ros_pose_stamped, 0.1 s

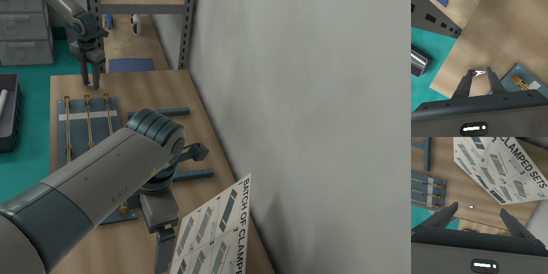R 396 -493 303, 0 0 -100, 0 -100 0, 128. L 444 384 23, 0 0 -100, 60 -80 0, 43. Base. Camera 271 -829 917, 38 62 -69, 90 -41 14
right_pose: {position: {x: 0.3957, y: -0.4931, z: 0.3030}, orientation: {x: -1.000, y: 0.000, z: 0.001, w: 0.001}}
right_gripper: {position: 0.1280}
left_pose: {position: {x: 0.4440, y: 0.3835, z: 0.0233}, orientation: {x: -0.948, y: -0.318, z: 0.001, w: 0.000}}
left_gripper: {position: 0.0432}
base: {forward: 0.0000, left: 0.0000, turn_left: 0.000}

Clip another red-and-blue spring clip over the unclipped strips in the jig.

right_pose: {position: {x: 0.3958, y: -0.4929, z: 0.3031}, orientation: {x: -1.000, y: 0.000, z: 0.001, w: 0.001}}
left_pose: {position: {x: 0.4433, y: 0.3832, z: 0.0146}, orientation: {x: -0.948, y: -0.318, z: 0.001, w: 0.000}}
left_gripper: {position: 0.0382}
base: {forward: 0.0001, left: -0.0001, turn_left: 0.000}
